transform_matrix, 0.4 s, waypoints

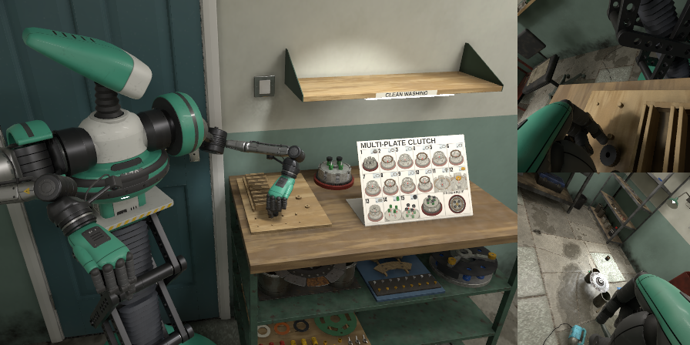R 485 -202 278, 13 2 -99, 97 21 13, 5, tips 15 32 125, 16 61 126, 7 43 74, -10 40 66, -21 39 59. L 187 478 28, -1 0 -100, -21 98 0, 21, tips 15 -22 125, 15 -72 125, 6 -43 74, -10 -40 66, -21 -39 59. Base. Camera 1076 -389 801, -67 59 -44, 66 75 0
right matrix: -0.212 0.968 0.133 0.485 0.977 0.211 0.020 -0.202 -0.009 0.134 -0.991 0.278; gripper: 0.005; thumb: 0.015 0.032 0.125; index: 0.016 0.061 0.126; middle: 0.007 0.043 0.074; ring: -0.010 0.040 0.066; little: -0.021 0.039 0.059
left matrix: -0.978 -0.210 -0.008 0.187 -0.210 0.978 0.003 0.478 0.007 0.004 -1.000 0.028; gripper: 0.021; thumb: 0.015 -0.022 0.125; index: 0.015 -0.072 0.125; middle: 0.006 -0.043 0.074; ring: -0.010 -0.040 0.066; little: -0.021 -0.039 0.059
base: 0.000 0.000 0.000

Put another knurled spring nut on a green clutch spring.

right matrix: -0.212 0.968 0.133 0.485 0.977 0.211 0.020 -0.203 -0.009 0.134 -0.991 0.278; gripper: 0.006; thumb: 0.015 0.033 0.125; middle: 0.006 0.043 0.074
left matrix: -0.977 -0.211 -0.006 0.186 -0.211 0.977 0.011 0.478 0.004 0.012 -1.000 0.028; gripper: 0.011; thumb: 0.015 -0.029 0.125; index: 0.015 -0.065 0.126; middle: 0.006 -0.043 0.075
